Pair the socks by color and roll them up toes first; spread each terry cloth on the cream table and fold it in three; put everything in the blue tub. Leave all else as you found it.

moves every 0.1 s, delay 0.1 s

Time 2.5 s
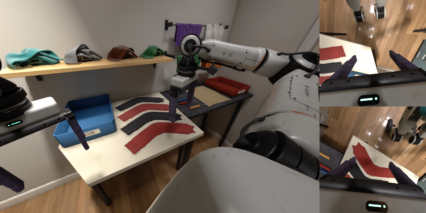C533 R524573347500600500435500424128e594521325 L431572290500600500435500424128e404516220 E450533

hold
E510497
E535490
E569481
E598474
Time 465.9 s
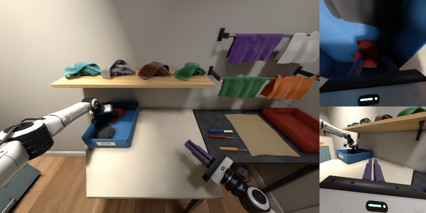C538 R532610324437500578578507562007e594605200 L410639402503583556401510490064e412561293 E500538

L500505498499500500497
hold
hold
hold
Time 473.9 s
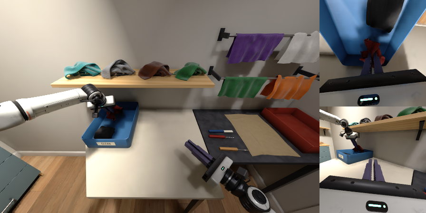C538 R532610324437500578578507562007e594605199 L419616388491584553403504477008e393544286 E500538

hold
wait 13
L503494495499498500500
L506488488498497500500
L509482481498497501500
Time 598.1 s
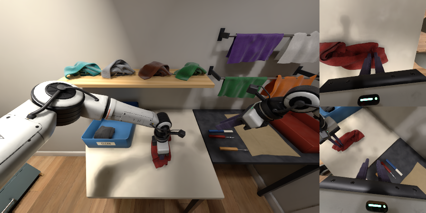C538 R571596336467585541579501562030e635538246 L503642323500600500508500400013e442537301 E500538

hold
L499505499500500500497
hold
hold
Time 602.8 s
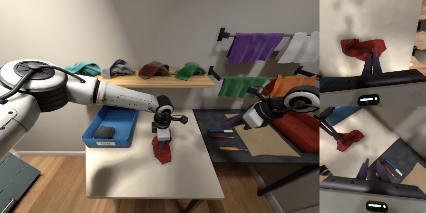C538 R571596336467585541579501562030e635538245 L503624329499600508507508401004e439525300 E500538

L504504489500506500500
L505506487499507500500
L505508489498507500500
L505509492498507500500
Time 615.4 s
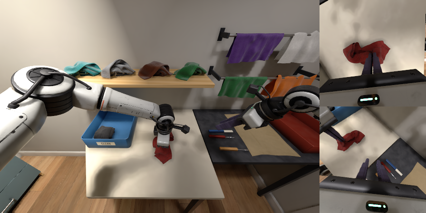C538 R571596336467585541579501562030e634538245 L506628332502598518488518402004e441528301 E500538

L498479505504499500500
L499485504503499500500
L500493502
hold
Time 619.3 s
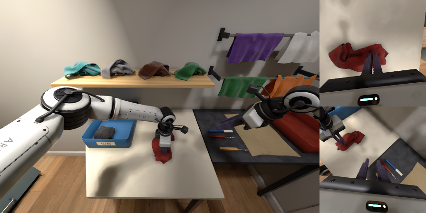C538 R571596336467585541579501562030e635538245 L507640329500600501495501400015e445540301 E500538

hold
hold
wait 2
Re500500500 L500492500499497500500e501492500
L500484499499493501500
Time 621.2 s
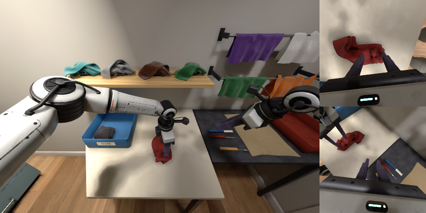C538 R571596336467585541579501562030e635538245 L507632329500600500523500403075e444534301 E500538

L499499499500485500500
L499499499500485500500
L500500500500485500500
L500500500500485500500
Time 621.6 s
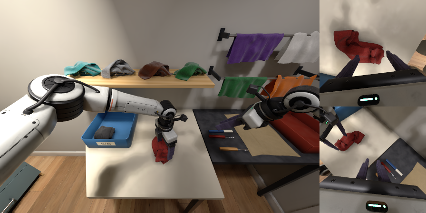C538 R571596336467585541579501562030e635538245 L506632328500600500545500411105e444533301 E500538

L500499500500485500500
L500499500500485500500
L500500499500485500500
L500500499500485500500
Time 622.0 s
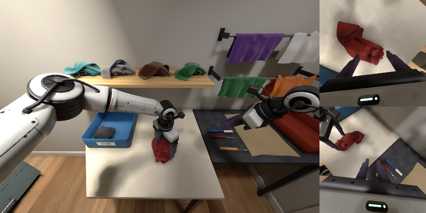C538 R571596336467585541579501562030e635538245 L506632328500600499565500424105e444532301 E500538

L500499499500485500500
L499499499500485500500
L499500499500485500500
L499500499500485500500
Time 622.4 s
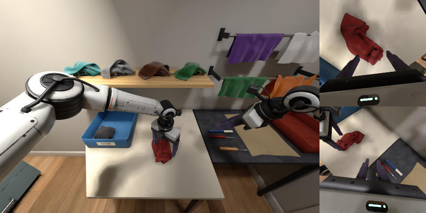C538 R571596336467585541579501562030e635538245 L506631328500600500581500441105e444531301 E500538

L500500499500485500500
L500499500500485500500
L500499500500485500500
L499499500500485500500e502494499
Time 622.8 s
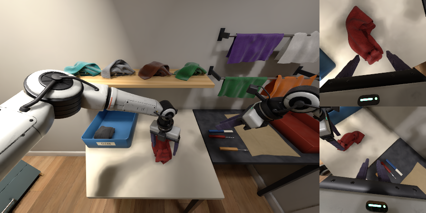C538 R571596336467585541579501562030e635538245 L506631327500600499592500461105e444530301 E500538

L500500499500485500500
L500500499500485500500
L500500499500488500500
L499499500500492500500
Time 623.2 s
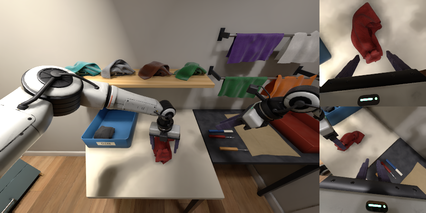C538 R571596336467585541579501562030e634538245 L506631327500600500599500484105e445528300 E500538

L500499500500496500500
L500500500
hold
hold
L499501496
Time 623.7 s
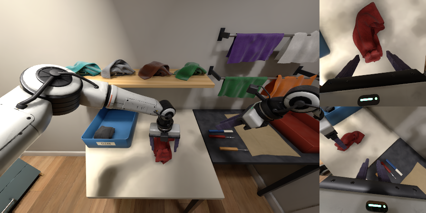C538 R571596336467585541579501562030e635538245 L506631327500600500600500492105e445528300 E500538

L498503491500499500500
L497506487500498500500
L497508486500498501500
L498510489501498501500
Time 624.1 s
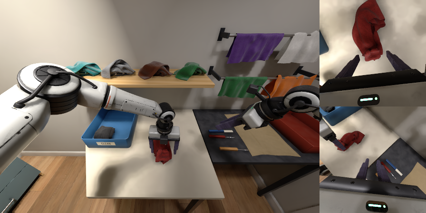C538 R571596336467585541579501562030e635538245 L505632324500600500600500493105e444527300 E500538

L498512493
L499515496
L499517498
L500515499
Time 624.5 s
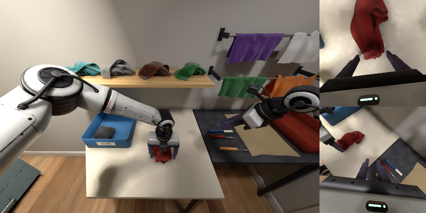C538 R571596336467585541579501562030e635538245 L504638320499600501600501495105e445528300 E500538

L500511500
L500506500
hold
L500500500
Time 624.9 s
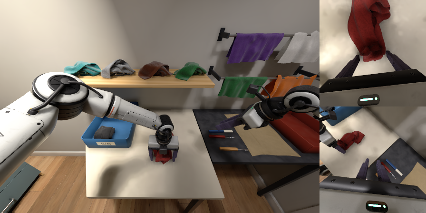C538 R571596336467585541579501562030e635538245 L504643320499600500600501495105e446532301 E500538

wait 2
L500501500
L500502500
L500503500
L500503500
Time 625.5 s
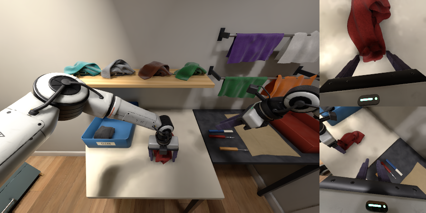C538 R571596336467585541579501562030e635538245 L504643320499600501600501495104e446532301 E500538

L500504500500500500503
L500504500500499500503
L500504500500499500503
L500504500500500500503
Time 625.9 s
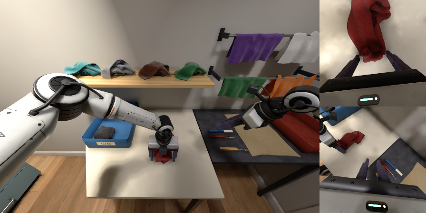C538 R571596336467585541579501562030e634538246 L504643320500600501600500496107e446532301 E500538

hold
hold
hold
R500500500
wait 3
L499504500500500500492
hold
hold
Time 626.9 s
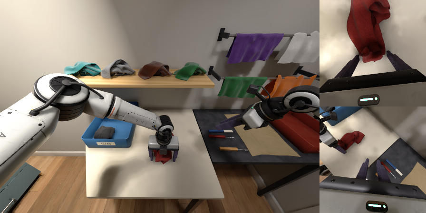C538 R571596336467585541579501562030e635538246 L504643320500600500600500495107e446532301 E500538

L498504500500500500492
hold
L498503500500500500492
L499504500
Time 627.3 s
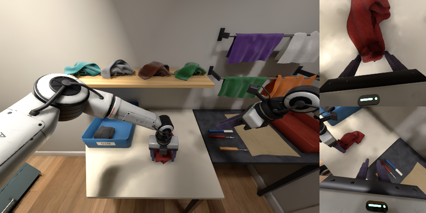C538 R571596336467585541579501562030e635538246 L504643320500600500600500495085e446532301 E500538

L499504500500500500492
hold
L499504500500500500492
hold
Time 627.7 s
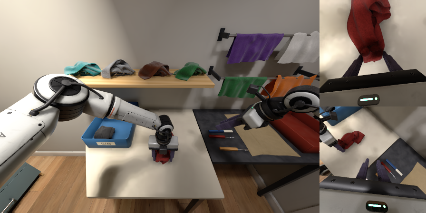C538 R571596336467585541579501562030e635538246 L504643320500600500600500495069e446532301 E500538

L500503499500500500492
hold
L500503499500500500492
hold
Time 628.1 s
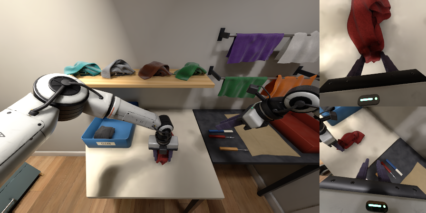C538 R571596336467585541579501562030e635538245 L504643320500600500600500495053e446532301 E500538

L500504500500500500492
hold
L500504500500500500492
hold
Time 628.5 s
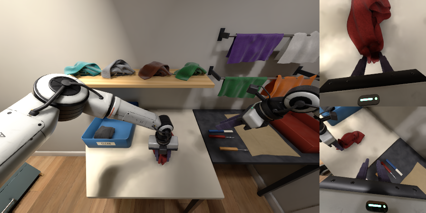C538 R571596336467585541579501562030e635538246 L504643320500600500600500495037e446532301 E500538

L500503500500500500492
hold
L500504499500500500492
hold
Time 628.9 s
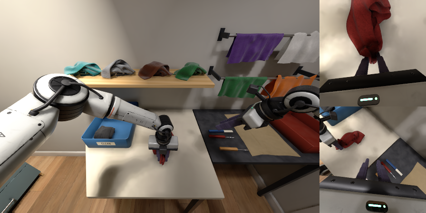C538 R571596336467585541579501562030e635538245 L504643320500600500600500495021e446532301 E500538

L500503499500500500492
hold
L500504500500500500495
hold
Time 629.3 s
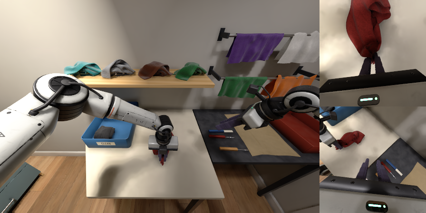C538 R571596336467585541579501562030e635538245 L504643320500600500600500495009e446532301 E500538

L500503500500500500497
hold
hold
hold
L500503500500500500497
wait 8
L500498500
L500492501
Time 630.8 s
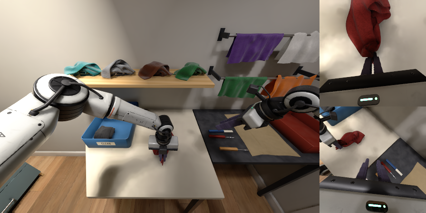C538 R571596336467585541579501562030e635538245 L504643320500600500600500495007e446532301 E500538

L500484504501499500500
L500478506503499500500
L500476508505500500500
L500477510506501500500
